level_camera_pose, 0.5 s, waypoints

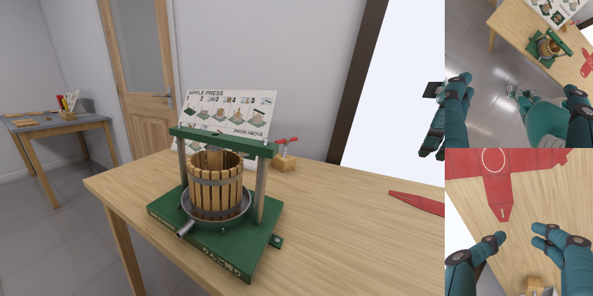R 450 123 316, 0 100 0, -76 0 -65, 35, tips 0 -27 145, 12 26 146, -12 26 146. L -401 -208 80, 33 88 35, 94 -33 -4, 126, tips 0 75 145, 12 -74 147, -12 -74 147. Base. Head 4 21. Camera 277, 0 36 93, 100 0 0
R612531329500600500424500435035t500500500i500500500m500500500 L400448270533588535594467496126t500500500i500500500m500500500 B500500500 E500500

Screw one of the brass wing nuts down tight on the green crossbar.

Rm500501500 B490470461
